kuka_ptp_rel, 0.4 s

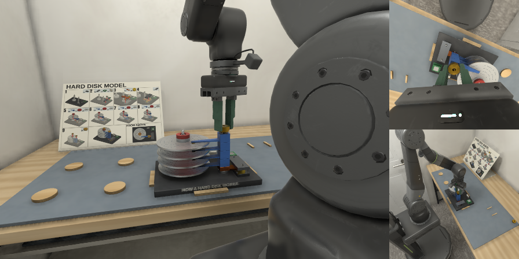R joints -2 21 112 1 48 165, 401 -51 152, 0 1 -100, -28 96 1, 27. Torso joints 476. Base. Camera -23 175 261, 92 -32 -24, -34 -94 -3

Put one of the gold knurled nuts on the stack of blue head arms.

PTP_REL {A1 0.00, A2 0.07, A3 0.03, A4 0.01, A5 -0.10, A6 0.23}
GRIP(37.3)
